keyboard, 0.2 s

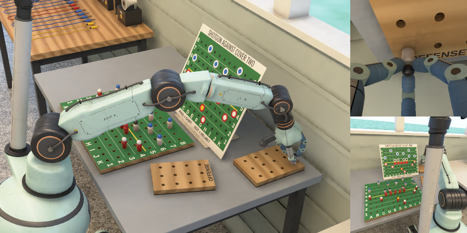R 410 1031 1349, 34 93 13, 19 -20 96, 13, tips 0 -15 145, 12 7 145, -13 7 146. Base. Camera 1092, 0 55 84, 100 -1 0

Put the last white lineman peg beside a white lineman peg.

> x12 index 1 0 0 middle -1 1 0
